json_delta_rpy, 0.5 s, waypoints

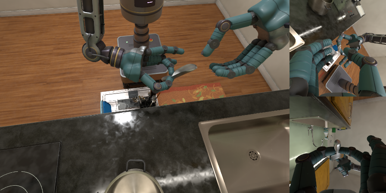R 852 21 1000, 33 91 -24, -94 33 -4, 9, tips 0 -23 206, 37 124 232, 0 15 210, -37 124 232. L 885 134 1132, 16 -79 -60, -58 -56 59, 45, tips 0 38 232, 37 -35 234, 0 -36 234, -37 -36 234. Camera 1180 -171 1499, -44 9 -89, 15 99 3

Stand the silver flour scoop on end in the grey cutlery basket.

{"right": {"position": {"x": -0.5, "y": 1.6, "z": 1.5}, "rotation": {"roll": 0.3, "pitch": -1.0, "yaw": 1.0}, "grip": 0.00, "thumb": {"thumb_x": 0.0, "thumb_y": 12.4, "thumb_z": -6.4}, "middle": {"middle_x": 0.0, "middle_y": -21.5, "middle_z": -13.6}, "ring": {"ring_x": 0.0, "ring_y": -0.3, "ring_z": 0.1}}, "left": {"position": {"x": -0.1, "y": 0.2, "z": 0.0}, "grip": 0.23, "thumb": {"thumb_x": 0.0, "thumb_y": 0.5, "thumb_z": 0.1}, "index": {"index_x": 0.0, "index_y": -0.4, "index_z": 0.1}, "middle": {"middle_x": 0.0, "middle_y": 0.0, "middle_z": -0.2}, "ring": {"ring_x": 0.0, "ring_y": 0.0, "ring_z": -0.2}}}
